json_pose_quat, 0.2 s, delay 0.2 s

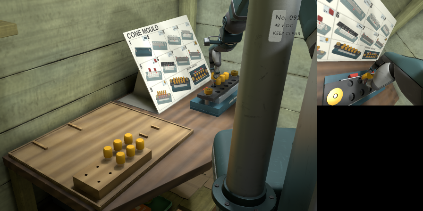R 672 162 118, 0 0 -100, 97 23 0, 8, tips 15 30 124, 16 62 125, 7 45 63. Base. Camera -421 262 515, 89 8 -44, 10 -100 1
{"arm": {"position": [0.672, 0.162, 0.118], "rotation": [0.001, -0.620, -0.784, 0.000], "gripper": 0.008, "thumb": [0.015, 0.030, 0.124], "index": [0.016, 0.062, 0.125], "middle": [0.007, 0.045, 0.063]}, "base": [0.000, 0.000, 0.000]}

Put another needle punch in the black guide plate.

{"arm": {"position": [0.672, 0.161, 0.089], "rotation": [0.000, -0.620, -0.784, -0.002], "gripper": 0.000, "thumb": [0.016, 0.043, 0.120], "index": [0.018, 0.050, 0.121], "middle": [0.007, 0.044, 0.063]}}
